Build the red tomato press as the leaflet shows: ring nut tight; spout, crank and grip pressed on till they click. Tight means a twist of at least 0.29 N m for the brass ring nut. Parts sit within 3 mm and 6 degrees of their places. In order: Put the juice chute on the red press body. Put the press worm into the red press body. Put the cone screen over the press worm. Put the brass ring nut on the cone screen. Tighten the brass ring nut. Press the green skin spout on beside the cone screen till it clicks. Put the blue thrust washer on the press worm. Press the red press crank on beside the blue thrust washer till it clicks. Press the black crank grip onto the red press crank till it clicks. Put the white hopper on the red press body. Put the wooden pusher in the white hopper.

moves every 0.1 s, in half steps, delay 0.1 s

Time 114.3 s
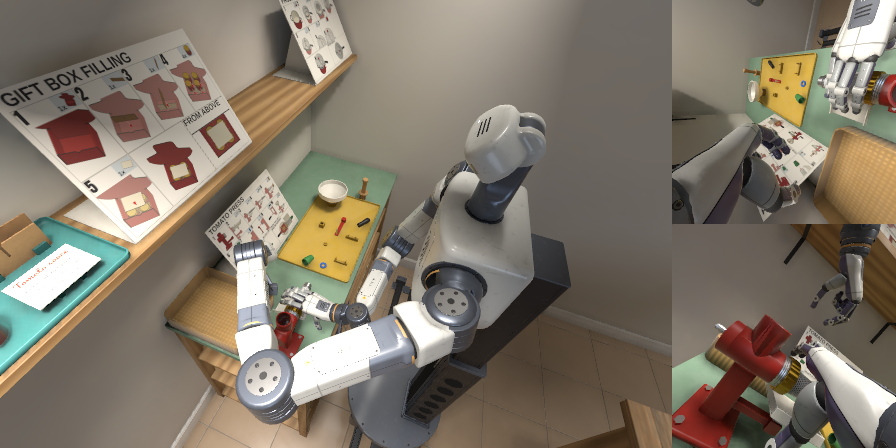C546 R487745377446582521424442530096t515463606i521626610m504630608r488631604l470623586e571712434 L449702397445581521438477425044t515483624i523424626m506423625r490460566l479461559e481647293

R526540485i500502498
R506540495
R498524501
R483520510i501493506
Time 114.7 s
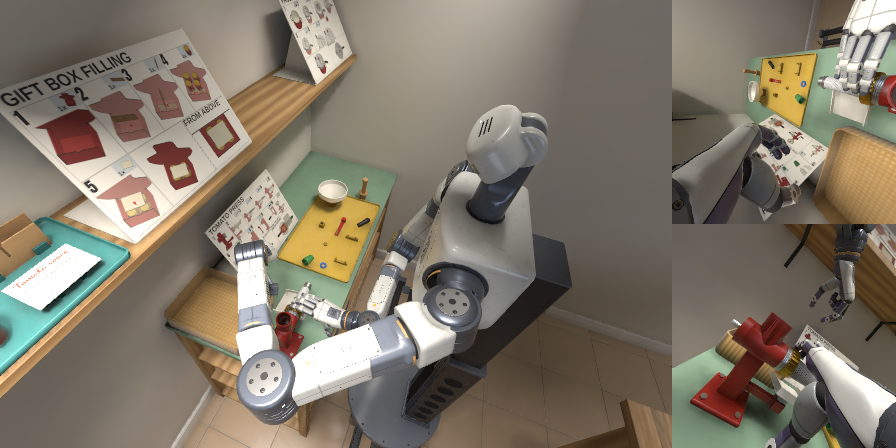C546 R492749375445581521425441530096t515463606i520636601m504630608r488631604l470623586e574713432 L449702397445581521438477425044t515483624i523424626m506423625r490460566l479461559e481647293

R464522517i501491508
R451524523i501489509
R449520527i501487510e472490507
R450516526i500487510e471488509
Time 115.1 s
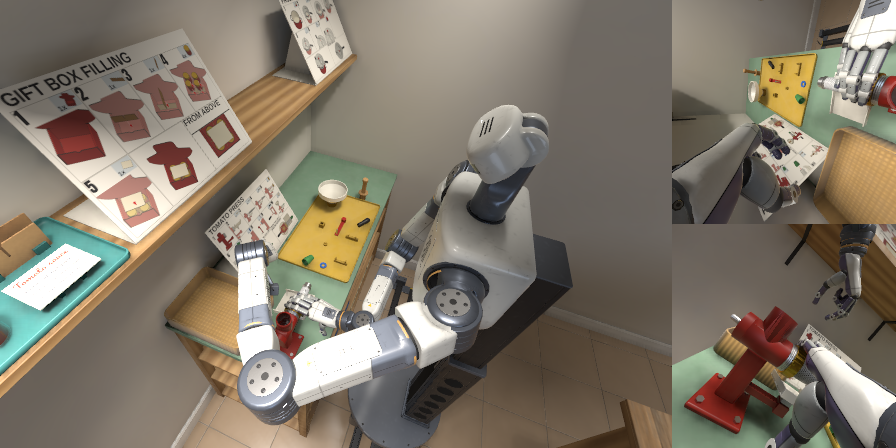C546 R486751377445581521425441530096t515463606i521635603m504630608r488631604l470623586e571711432 L449702397445581521438477425044t515483624i523424626m506423625r490460566l479461559e481647293

R452510525i500489508
R466494521i499491506
R480476514
R512466497i499497502
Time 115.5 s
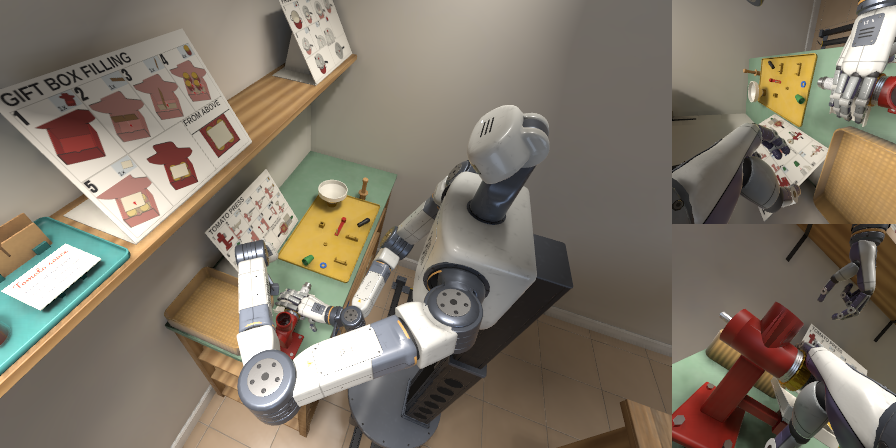C546 R479751381446581521424442530096t515463606i522623611m504630608r488631604l470623586e567710434 L449702396445581521438477425044t515483624i523424626m506423625r490460566l479461559e481647293

R545462478i499503498
R570474466i500507496e527512496
R572486466i500507495e527512492
R552514475e521508488
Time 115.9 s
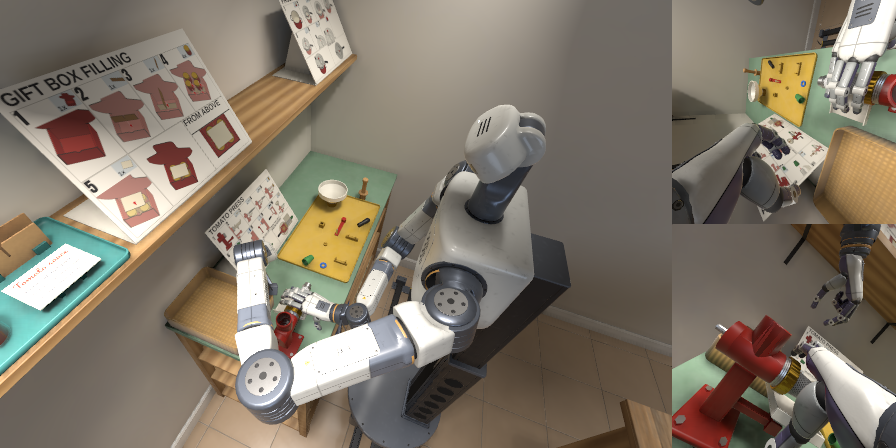C546 R487745377446582521424442530096t515463606i521627609m504630608r488631604l470623586e571712434 L449702397445581521438477425044t515483624i523424626m506423625r490460566l479461559e481647293

R527540487
R506538495
R497526499
R482520509i501493506
